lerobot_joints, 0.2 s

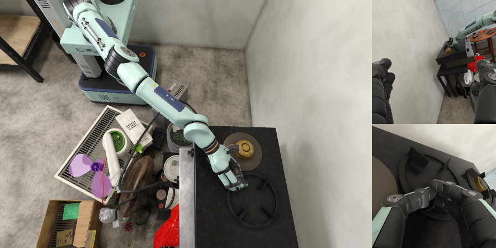R joints 53 64 34 34 111 -18 -91, 772 -912 742, 68 -57 -47, -32 -80 51, 0, tips 0 -6 174, 15 2 175, -15 8 177. L joints -16 12 -21 126 71 74 -94, 557 37 1011, 39 -92 -7, -86 -34 -38, 152, tips 0 92 177, 15 -91 178, -15 -91 178. Torso joints 287. Camera 533 -1012 1481, 2 41 -91, 100 5 5
{"right_j1.pos": 52.9, "right_j2.pos": 64.1, "right_j3.pos": 34.3, "right_j4.pos": 33.8, "right_j5.pos": 110.9, "right_j6.pos": -18.3, "right_j7.pos": -91.2, "right_grip.pos": 0, "right_thumb_x.pos": 0.0, "right_thumb_y.pos": -6.3, "right_thumb_z.pos": 174.4, "right_index_x.pos": 15.2, "right_index_y.pos": 1.9, "right_index_z.pos": 175.5, "right_middle_x.pos": -15.2, "right_middle_y.pos": 8.2, "right_middle_z.pos": 177.2, "left_j1.pos": -16.2, "left_j2.pos": 12.5, "left_j3.pos": -20.8, "left_j4.pos": 125.5, "left_j5.pos": 71.1, "left_j6.pos": 74.3, "left_j7.pos": -94.5, "left_grip.pos": 100, "left_thumb_x.pos": 0.0, "left_thumb_y.pos": 92.1, "left_thumb_z.pos": 176.6, "left_index_x.pos": 15.2, "left_index_y.pos": -90.6, "left_index_z.pos": 178.0, "left_middle_x.pos": -15.2, "left_middle_y.pos": -90.6, "left_middle_z.pos": 178.0, "t1.pos": 286.6}

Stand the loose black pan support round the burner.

{"right_j1.pos": 53.3, "right_j2.pos": 61.3, "right_j3.pos": 34.7, "right_j4.pos": 36.1, "right_j5.pos": 111.3, "right_j6.pos": -19.7, "right_j7.pos": -90.2, "right_grip.pos": 0, "right_thumb_x.pos": 0.0, "right_thumb_y.pos": 16.5, "right_thumb_z.pos": 161.3, "right_index_x.pos": 15.2, "right_index_y.pos": -14.1, "right_index_z.pos": 166.5, "right_middle_x.pos": -15.2, "right_middle_y.pos": -12.7, "right_middle_z.pos": 166.3, "left_j1.pos": -16.1, "left_j2.pos": 12.5, "left_j3.pos": -20.8, "left_j4.pos": 125.6, "left_j5.pos": 71.1, "left_j6.pos": 74.4, "left_j7.pos": -94.5, "left_grip.pos": 100, "left_thumb_x.pos": 0.0, "left_thumb_y.pos": 92.1, "left_thumb_z.pos": 176.5, "left_index_x.pos": 15.2, "left_index_y.pos": -90.6, "left_index_z.pos": 178.0, "left_middle_x.pos": -15.2, "left_middle_y.pos": -90.6, "left_middle_z.pos": 178.0, "t1.pos": 286.7}
